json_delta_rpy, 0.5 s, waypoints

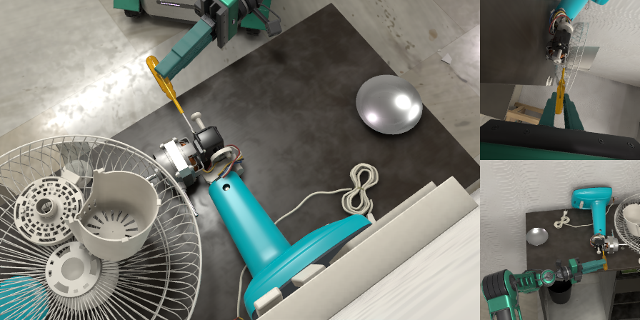R 969 159 81, 85 -52 -7, 12 5 99, 17. Camera 1404 372 901, -34 -6 -94, -17 98 0

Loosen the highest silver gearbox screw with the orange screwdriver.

{"arm": {"position": {"x": -2.3, "y": -3.2, "z": 2.5}, "rotation": {"roll": 14.8, "pitch": 12.6, "yaw": -1.3}, "grip": 0.00}}
